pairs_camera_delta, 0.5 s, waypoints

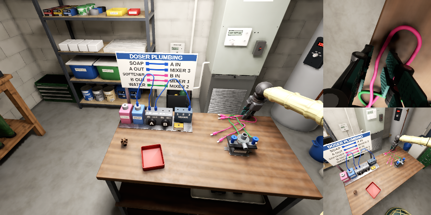R 564 50 1051, -5 65 76, -1 76 -65, 24. Camera 733, -1 -78 -63

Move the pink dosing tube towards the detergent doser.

position x=-2 y=+1 z=-1 grip=-24
